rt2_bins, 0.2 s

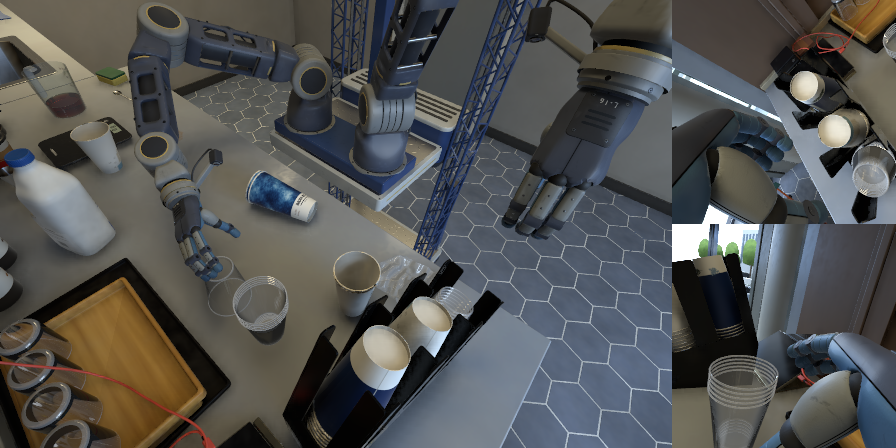R 708 175 165, -25 69 -68, 72 60 35, 81, tips 13 -16 100, 18 95 101, 3 95 102, -10 96 99. L 519 524 395, -14 -3 -99, -98 -13 14, 50, tips 12 -8 104, 18 -71 105, 3 -71 105, -11 -71 102. Camera 846 536 637, -50 -42 -75, -67 74 3

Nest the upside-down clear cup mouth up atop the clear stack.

0 131 124 120 141 154 126 0 128 128 128 128 128 128 128 128 128 128 128 128 128 128 128 128 128 128 95 128 128 128 128 128 128 128 128 128 128 128 128
